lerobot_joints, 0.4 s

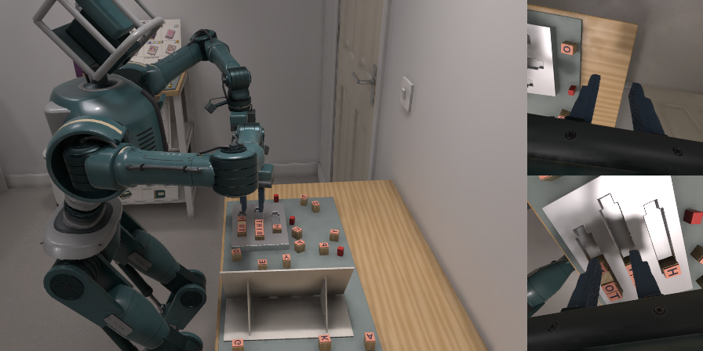R joints 94 21 -102 109 -89 79 9, 377 -30 71, -1 0 -100, 98 -20 -1, 35. L joints 112 50 -105 127 -78 83 -111, 353 175 154, 1 0 -100, 8 100 0, 36. Torso joints 343. Base. Camera 373 -1108 751, 3 88 -48, 100 -5 -3
{"right_j1.pos": 94.2, "right_j2.pos": 21.4, "right_j3.pos": -101.7, "right_j4.pos": 109.4, "right_j5.pos": -89.3, "right_j6.pos": 79.1, "right_j7.pos": 9.1, "right_grip.pos": 32, "left_j1.pos": 112.0, "left_j2.pos": 50.5, "left_j3.pos": -105.4, "left_j4.pos": 126.7, "left_j5.pos": -78.2, "left_j6.pos": 83.1, "left_j7.pos": -110.8, "left_grip.pos": 33, "t1.pos": 343.0, "forward.pos": 0.0, "left.pos": 0.0, "turn_left.pos": 0.0}

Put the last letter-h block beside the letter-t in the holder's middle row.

{"right_j1.pos": 93.3, "right_j2.pos": 9.9, "right_j3.pos": -100.9, "right_j4.pos": 79.7, "right_j5.pos": -84.9, "right_j6.pos": 80.6, "right_j7.pos": 28.8, "right_grip.pos": 32, "left_j1.pos": 111.9, "left_j2.pos": 50.5, "left_j3.pos": -105.4, "left_j4.pos": 126.7, "left_j5.pos": -78.2, "left_j6.pos": 83.1, "left_j7.pos": -110.8, "left_grip.pos": 33, "t1.pos": 343.3, "forward.pos": 0.0, "left.pos": 0.0, "turn_left.pos": 0.0}
